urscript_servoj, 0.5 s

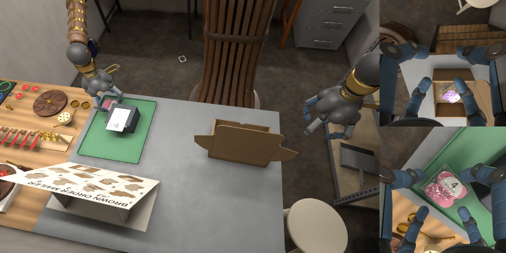R joints 88 77 -111 102 73 -75 19, 510 -580 58, -4 0 -100, 100 0 -4, 91, tips 0 -53 179, 53 0 179, 0 57 180, -53 0 179. L joints 59 97 -110 113 89 -69 -84, 610 320 199, 0 0 -100, 73 68 0, 71, tips 0 45 179, 45 0 179, 0 -45 179, -45 -1 179. Torso joints 412. Base. Camera 1058 -46 862, -49 -12 -86, -18 98 -4
servoj([1.5369, 1.3384, -1.9295, 1.7827, 1.2688, -1.3126, 0.3343]) # right
rq_move(137) # right
set_thumb([0.000, -0.053, 0.179]) # right
set_index([0.053, 0.000, 0.179]) # right
set_middle([0.000, 0.057, 0.180]) # right
set_ring([-0.053, 0.000, 0.179]) # right
servoj([1.0344, 1.6908, -1.9121, 1.9763, 1.5475, -1.2095, -1.4670]) # left
rq_move(163) # left
set_thumb([0.000, 0.045, 0.179]) # left
set_index([0.045, 0.000, 0.179]) # left
set_middle([0.000, -0.045, 0.179]) # left
set_ring([-0.045, -0.001, 0.179]) # left
set_torso([0.412])
set_base([0.000, 0.000, 0.0000])

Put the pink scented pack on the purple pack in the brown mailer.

servoj([1.5362, 1.3274, -1.9298, 1.7763, 1.2433, -1.2827, 0.3361]) # right
rq_move(140) # right
set_thumb([0.000, -0.054, 0.179]) # right
set_index([0.054, 0.000, 0.179]) # right
set_middle([0.000, 0.054, 0.179]) # right
set_ring([-0.044, -0.001, 0.178]) # left
set_base([0.000, 0.000, -0.0006])
